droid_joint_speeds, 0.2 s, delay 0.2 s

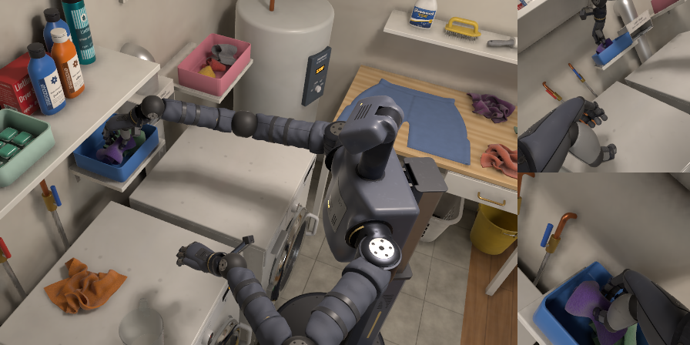R joints 79 28 -45 48 36 -66 23, 798 -352 1127, 18 -5 -98, 96 -22 19, 18, tips 18 32 124, 21 65 125, 4 64 125, -13 61 122, -28 61 109. L joints 90 49 -102 118 47 -34 53, 527 62 1022, 16 -24 -96, -74 61 -28, 45, tips 15 -17 124, 21 -77 125, 4 -77 125, -13 -78 122, -28 -79 109. Torso joints 743. Base. Camera 479 872 2224, -10 -70 -71, -99 8 6

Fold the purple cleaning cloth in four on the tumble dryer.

[0.00, 0.00, 0.00, -0.01, 0.00, 0.00, 0.00, 0.97, 0.002, 0.006, 0.003, 0.000, -0.006, -0.001, 0.000, 0.000, 0.000, -0.001, -0.006, 0.001, 0.000, -0.005, 0.000, 0.00, 0.00, 0.00, 0.00, 0.00, 0.00, 0.00, 0.53, 0.000, 0.000, 0.000, 0.000, 0.000, 0.000, 0.000, 0.000, 0.000, 0.000, 0.000, 0.000, 0.000, 0.000, 0.000, 0.000, 0.000, 0.000, 0.00]
